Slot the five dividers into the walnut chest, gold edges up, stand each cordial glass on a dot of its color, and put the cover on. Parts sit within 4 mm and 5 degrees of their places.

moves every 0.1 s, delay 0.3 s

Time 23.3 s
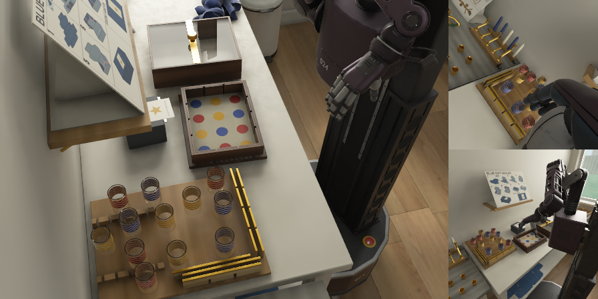C552 R570694430500600500414500449080t513490603i518589604m503590605r489590602l476588586e547621485

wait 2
Ri501500500r500491501l500498501
Rm501500500r500464495l502480506
Ri502500500m502500500r502447473l505455497
Rr502457456l506449473
Rl503469461
Rl502490471
Rl500500487
Rt500501500i500499500m500499500r500501496l501500495
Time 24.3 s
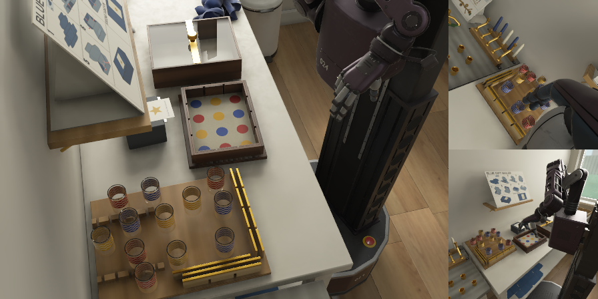C552 R570694430500600500414500449080t513490603i520589604m505590605r491536577l481542582e547621485

R500499500t500512501i500485501m500488500
R500498500t500512501e504497504
R500498500t500514501i500488500m500488500e505497505
Rt500513500i500489500m500488500r500500499e503498503
R500499499t500513500i500488500m500488500
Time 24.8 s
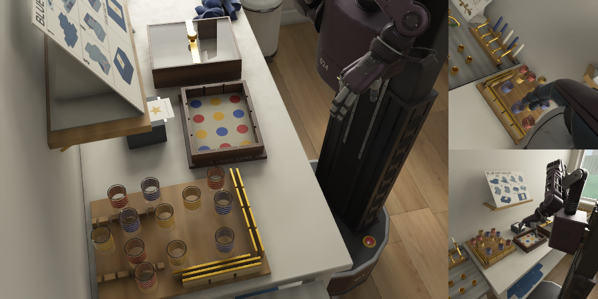C552 R570694430500600500414500449072t513496604i520580606m505583605r491534556l482533550e548620486

Rt500513500i500488500m500488500
Rt500511500i500488500m500488500
Rt500510500i500494500m500488500e496502497
Rt500506500i500494500m500495500e491505494
Ri500496500m500495500
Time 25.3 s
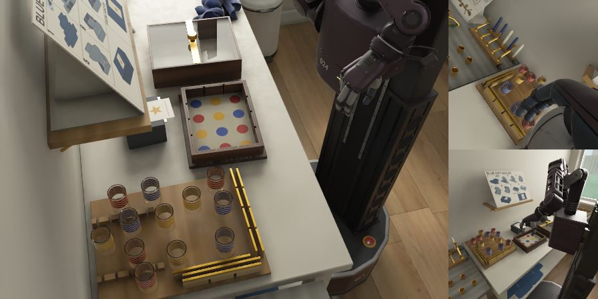C552 R570693430500600500414500449034t513516605i520561605m505564605r491534556l482533550e549620487

Ri500499499m500498499
Rt500506498i500497499m500495499r500500499l500500499
Rt500501500i500499500m500499500r501500500l500500499
Rt500505499i500497500m500498500r500500499
Rt501509498i499495499m500496499r500500498l500500498
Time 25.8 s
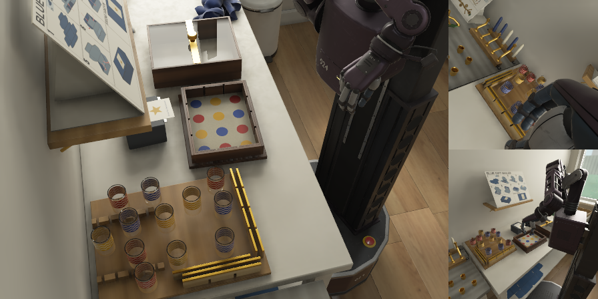C552 R570693430500600500414500449018t513523605i520554605m505554605r491534556l482533550e546621485

Rt500499500i500501500m500501500r499500500l500500501
Rt500497501r500500501 B497506500
B491515500
B485525500
Rt500499500 B480533500
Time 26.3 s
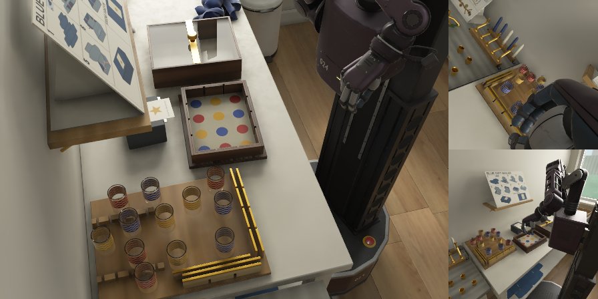C552 R570693430500600500414500449009t513529603i520551605m505552605r491533555l482533549e547621485

B475541500
B471547500
B468552501
B466554501
B466556500
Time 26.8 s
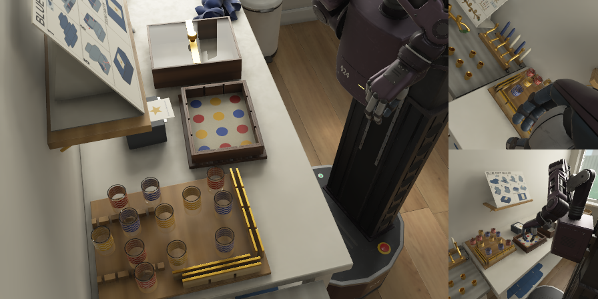C552 R588693420500600500414500449015t513526604i520553605m505554605r492534555l482533550e567621474

B466556500
B467553500
B470549500
B474543500
B478536500
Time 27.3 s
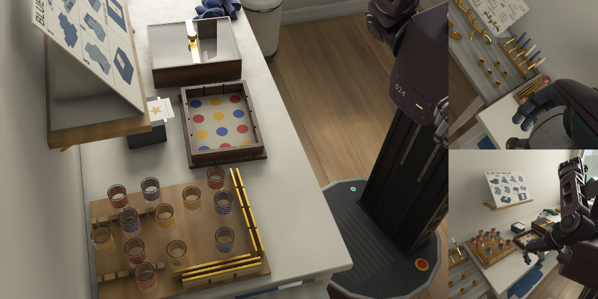C552 R619693404500600500414500449015t513526604i520553605m505554605r492534555l482533550e598621458

B483528500
B489519500
B494510500
hold
hold
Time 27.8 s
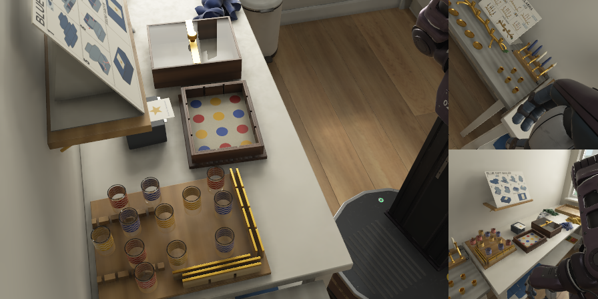C552 R641693392500600500414500449015t513526604i520553605m505554605r492534555l482533550e617621448

hold
hold
hold
hold
hold
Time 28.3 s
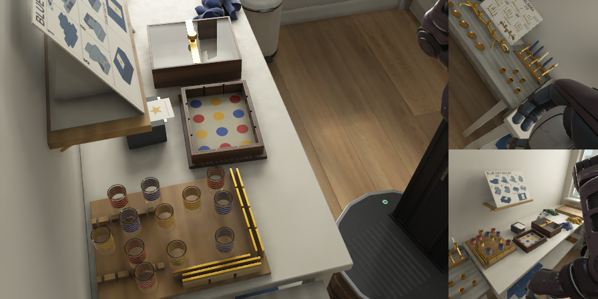C552 R641693392500600500414500449015t513526604i520553605m505554605r492534555l482533550e617621447

hold
R500500499500501499500
R500500499499503494500
R499499498497507487500e485500505
R497498496495512479500
R496496494493518471500e469504512
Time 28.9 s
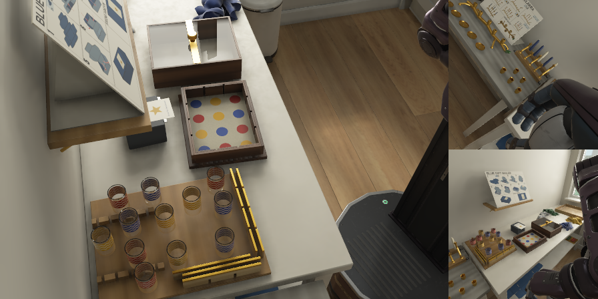C552 R642693392504600499413503451015t513526604i520553605m505554605r492534555l482533550e616621447

R494493491492524462500e461507517
R490488488491530455500e453511520
R483483484491537449500m500499500e446517523
R472479480493543442500e442525528
R456478477495549436500e441534533
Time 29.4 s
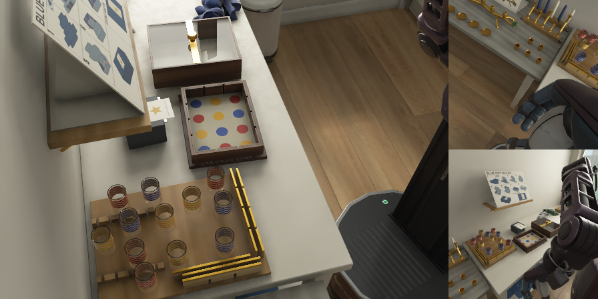C552 R641689387554580475416550480015t513526604i520553605m505554605r492534555l482533550e598624455

R436479477497555431500e442542538
R414487481499558427500e447549544
R392501489500563423500e454555549
R375523505502565422500
R365549526502567421500
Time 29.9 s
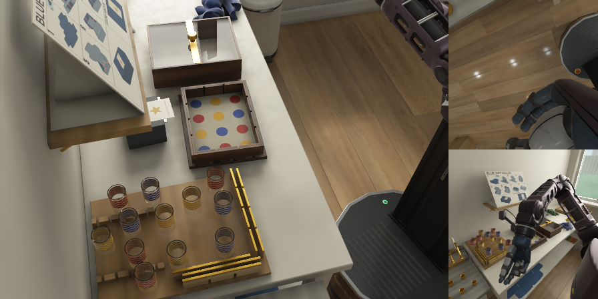C552 R612676374545499411521597510015t513526604i520553605m505553605r492534556l482533550e568643473

R367568547500569422500
R386565558495568424500e496545548
R412549557489563429500e502529534
R432538556484560435500e505518527
R447537558482557443500e506514523
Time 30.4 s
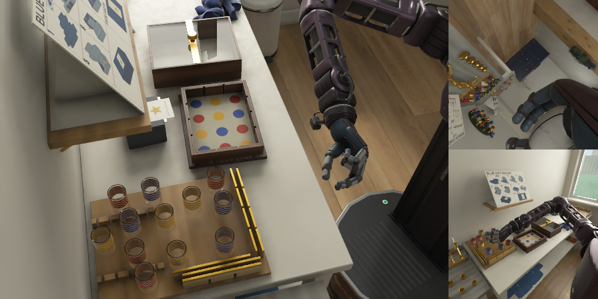C552 R541702391430524432570499428015t513526604i520553605m505553605r492534556l482533550e557673501

R459538561482554451500e506513520
R470537560484551459500e506511519
R481534555486546466500e506510516
R491529548489540474500e505509512
R496524540492534480500e504506509
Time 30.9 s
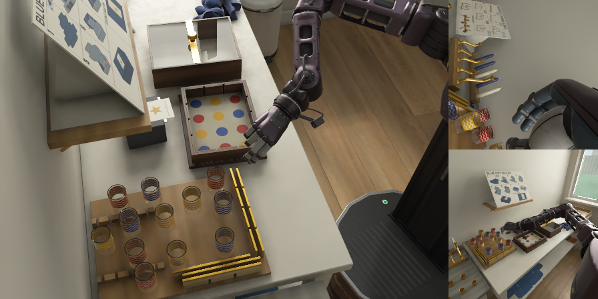C552 R513726426448584486450456426015t513526604i520553605m505553605r492534556l482533550e560682514

R499517531494527485500e503502506
R501511520496518490500
R501505511498510495500
hold
hold
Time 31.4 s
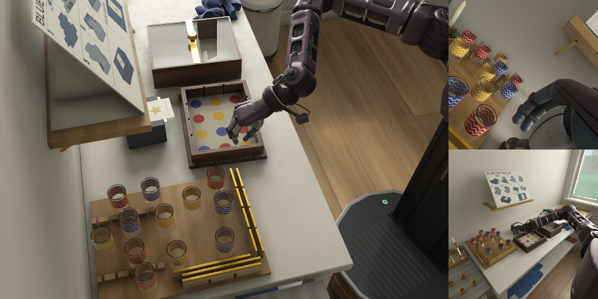C552 R512739447476597494407475474015t513526604i520553605m505553605r492534556l482533550e562685519

R501498498
hold
hold
R502498498
hold
hold
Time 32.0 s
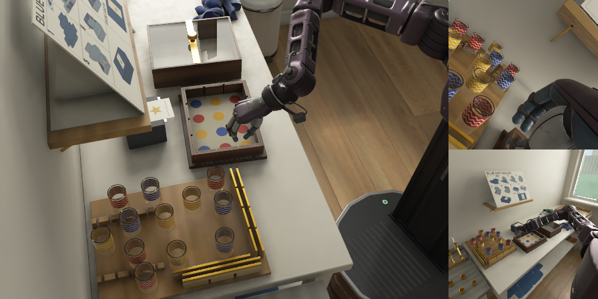C552 R512740448477597494406476477015t513526604i520553605m505553605r492534556l482533550e562685519

R501499499
hold
R501502500
R501514500
R501527500
R501536500
R501539501
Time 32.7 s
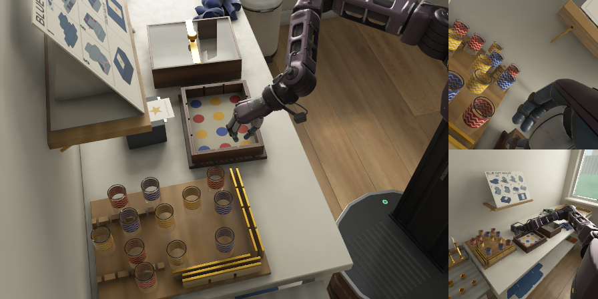C552 R512740447477597494406476477015t513526604i520553605m505553605r492534556l482533550e562686519

R501536501
R502528500e497509493
R502515500e498504495
R501504499
hold
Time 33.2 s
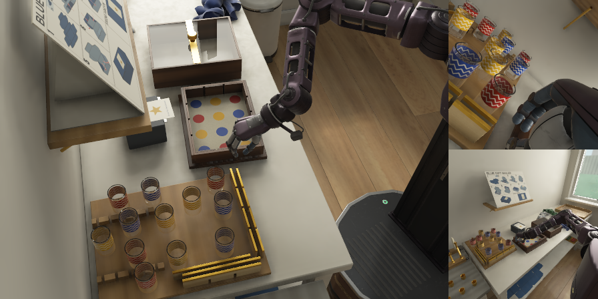C552 R512759448477597494406476477015t513526604i520553605m505553605r492534556l482533550e560694515

R501499500
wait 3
R501500500
hold
hold
R501500500
R501506500
R501513500
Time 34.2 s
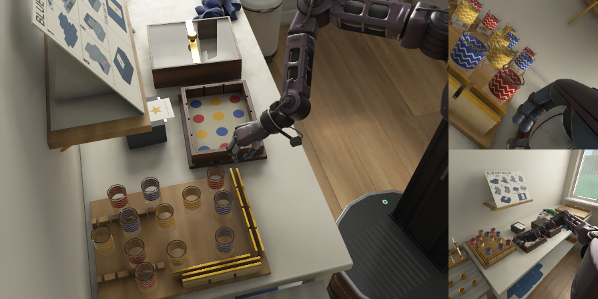C552 R512762448477597494406476477015t513526604i520553605m505553605r492534556l482533550e560694515

R502513497
R503508494
R503503491
R503501490
R504499487
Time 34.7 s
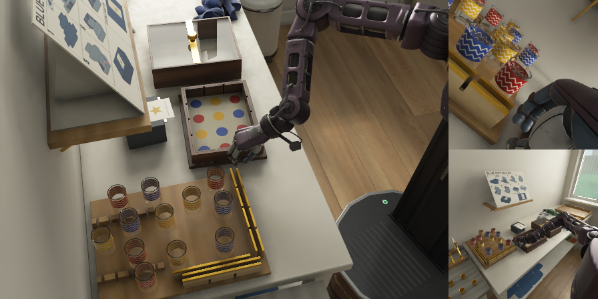C552 R513767447477597494406476477015t513526604i520553605m505553605r492534556l482533550e559697513

R505499484
R505499482
R505500481
R506500481e495500484
R506499481e495499483
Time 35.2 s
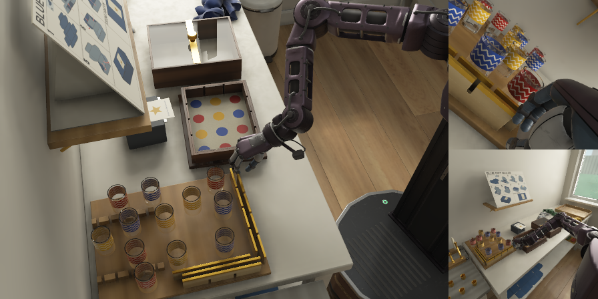C552 R514767440477597494406476477015t513526604i520553605m505553605r492534556l482533550e557698507

R506499481
R506499481
R505499481
R505499481
R506500481
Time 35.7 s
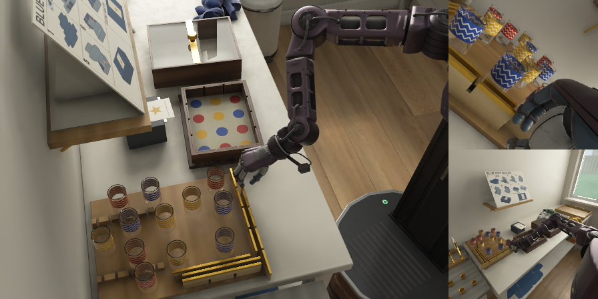C552 R517767430477597494406476477015t513526604i520553605m505553605r492534556l482533550e555699498

R506500481
R506499481
R505499482e498498482
R505499484e499499485
R504498487e499499488
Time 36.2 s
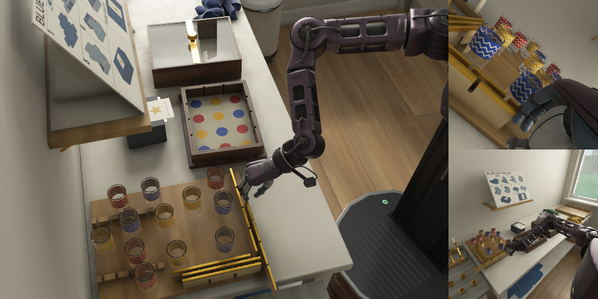C552 R519767420477597494406476477015t513526604i520553605m505553605r492534556l482533550e554701489

R503494495e499496496
R501486501e499492503
R500480502e499489506
R501478500e499488504
R501486499e500494504
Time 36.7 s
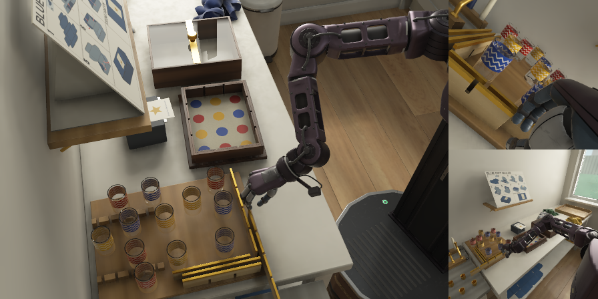C552 R520764415477597494406476477015t513526604i520553605m505553605r492534556l482533550e553698485

R501494499
hold
hold
R502487494501500500500
R504476485501500499500
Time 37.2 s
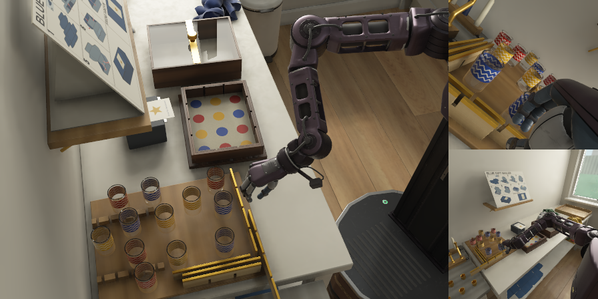C552 R520759415477597494406476477015t513526604i520553605m505553605r492534556l482533550e553696487

R507479469501499497500
R508489455501498495500e501494459
R509496448502498494500e504496450
R509498447502499495500e508499450
R510499447501499495500e511503450
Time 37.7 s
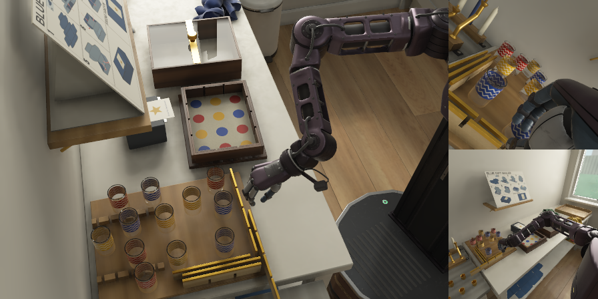C552 R522751403481598495405480475015t513526604i520553605m505553605r492534556l482533550e553692476

R510500449501498495500e515504452
R508506454501498495500
R507514462501499496500
R506523476
R502524491
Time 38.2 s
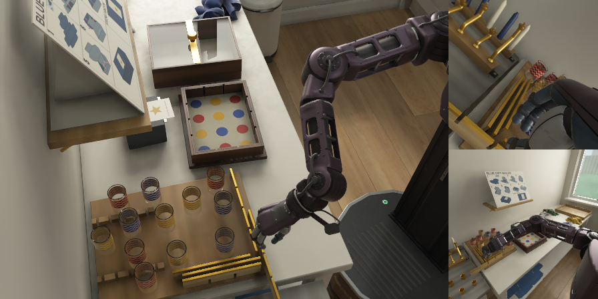C552 R526752377491600498404491472015t513526604i520553605m505553605r492534556l482533550e559694450

R501516499
R501506501
hold
hold
R500507500
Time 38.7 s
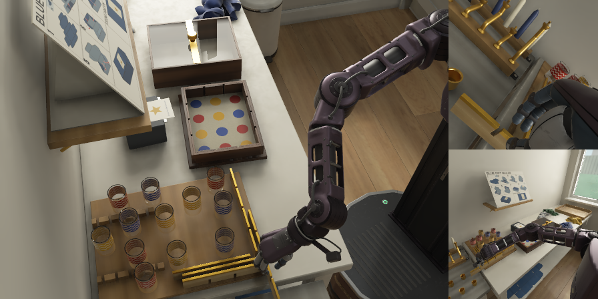C552 R528761370493600499404493472015t513526604i520553605m505553605r492534556l482533550e564700443

R500514500500499500500
R500516499
R501513500
R501508500
hold
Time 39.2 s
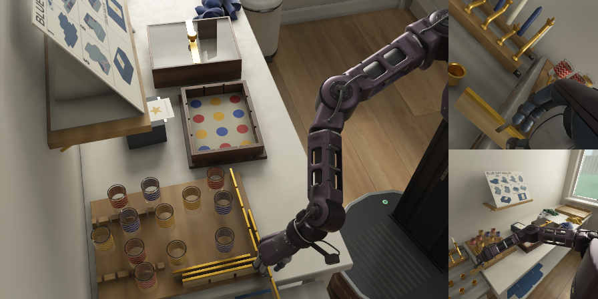C552 R527766370493600498404493471015t513526604i520553605m505553605r492534556l482533550e565703442

R501500500
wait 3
Rt500506500i498495498m499497500
hold
Rt500506500i499495499m499497500
Rt501507499i500496499m499497500
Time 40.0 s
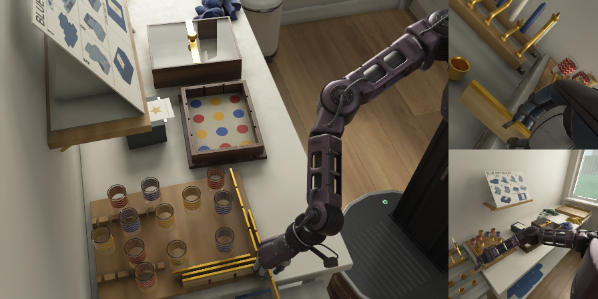C552 R527768370493600498404493471013t513527604i519552605m505552605r492534556l482533550e565705442

Ri500496499m499497500
Rt501507498i499496499m499497500
Rt501509497m500497500
Rt501511496m500497500
Rt501512496
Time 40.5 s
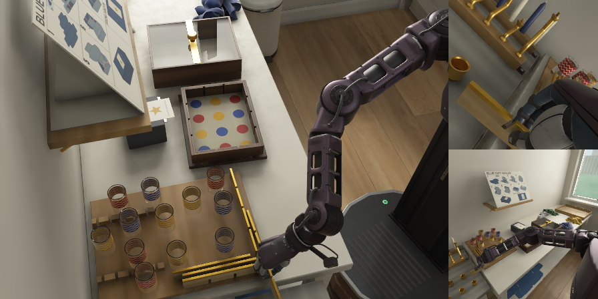C552 R527768370493600498404493471002t513533604i518547603m503548605r492534556l482533550e565705442

Rm501496499
Rt501512496m501495498
hold
R501498500
R501489500
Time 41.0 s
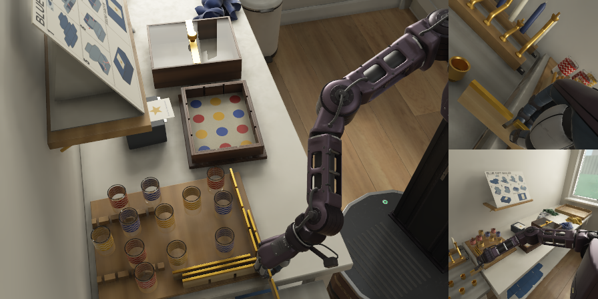C552 R527768370493600498404493471001t513535604i518549604m504548607r492534556l482533550e565705442

R501478500
R501472500e494482504
R502471500e495480503
R501472500e496483503
R501475500e497487503
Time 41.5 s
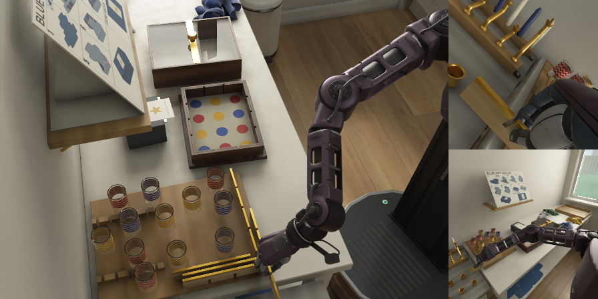C552 R527761370493600498404493471000t513535604i518549604m504548607r492534556l482533550e563700443

R501485500e499490501
Re500496500
hold
hold
R499484505
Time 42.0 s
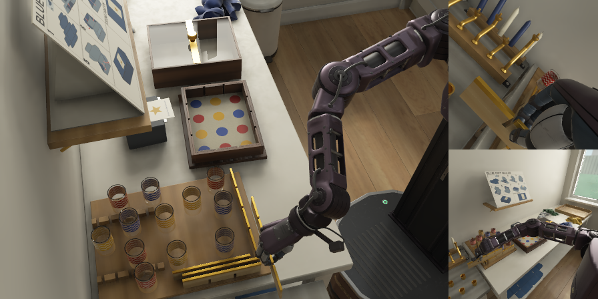C552 R527751370493600498404493471000t513535604i518549604m504548607r492534556l482533550e562694444

R497473512
R493477528500501500500
R488488544501501501500
R484496553502501501500
R484499554
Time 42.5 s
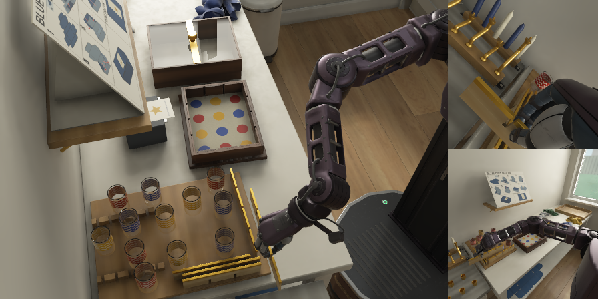C552 R526744376493600498404493472000t513535604i518549604m504548607r492534556l482533550e559690451

R484500553502501500500
R484499553
R485499552502501501500
R485500552
R484500553502501500500
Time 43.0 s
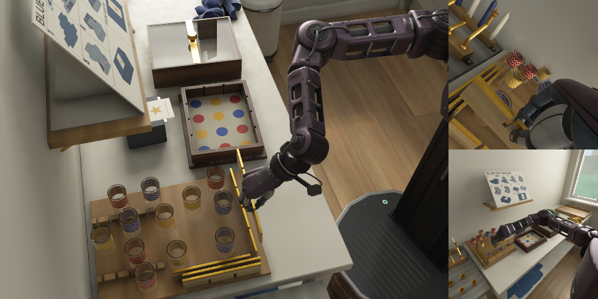C552 R517743405492600501404492473000t513535604i518549604m504548607r492534556l482533550e552689478

R484499553502501500500
R485499553502501501500
R485500553
R484500552502501501500
R485499552
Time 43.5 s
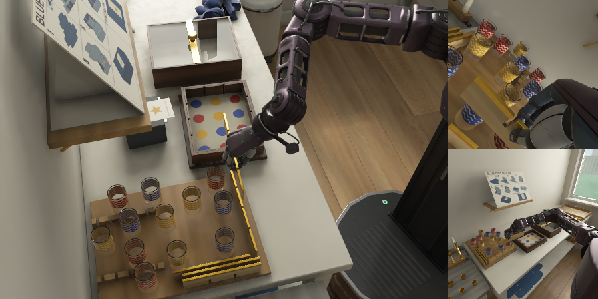C552 R508743433490599504404492474000t513535604i518549604m504548607r492534556l482533550e555689502

R485499552502501501500
R485500552
R485502550501501501500
R486506546501501501500
R490515532
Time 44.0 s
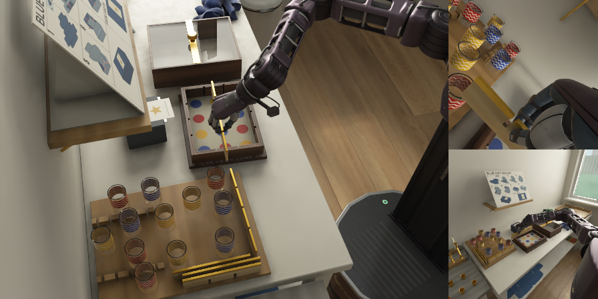C552 R499743462489599506404491475000t513535604i518549604m504548607r492534556l482533550e563690521

R495524517501501500500e500495502
R499527506e497496496
R500522501e496500495
R502514500e498503497
Re500501500
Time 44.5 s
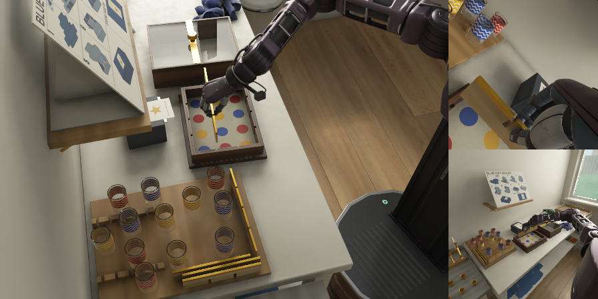C552 R494752477489599508403491476000t513535604i518549604m504548607r492534556l482533550e566690526

R501500499
R501499499
hold
hold
R501499500500498501500
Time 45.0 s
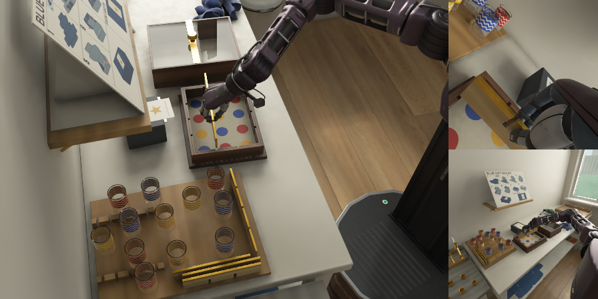C552 R494756477489599508403491477000t513535604i518549604m504548607r492534556l482533550e566691525

R500500500499498502500
R500502500
R501504499500499500500
R502504499
R502503500
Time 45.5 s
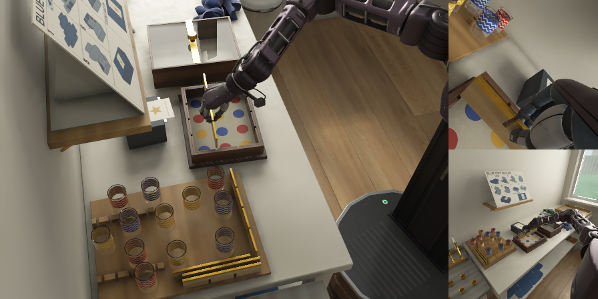C552 R494757477487599507404489475000t513535604i518549604m504548607r492534556l482533550e566691526

R501502500
hold
R500500499
R500500498
R501501498
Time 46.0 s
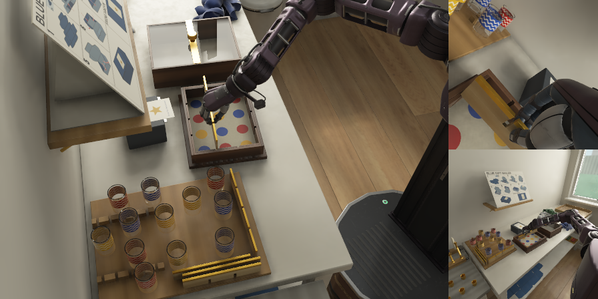C552 R494759477487599507404490474000t513535604i518549604m504548607r492534556l482533550e566692525

R502501498
hold
R502500499499500500500
hold
R501500499
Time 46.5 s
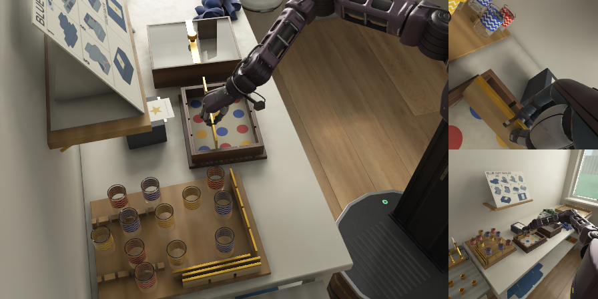C552 R494759476487599507404489474000t513535604i518549604m504548607r492534556l482533550e565692525

R500500499
R499501499
R500504500499500500500
R502507501
R502510500
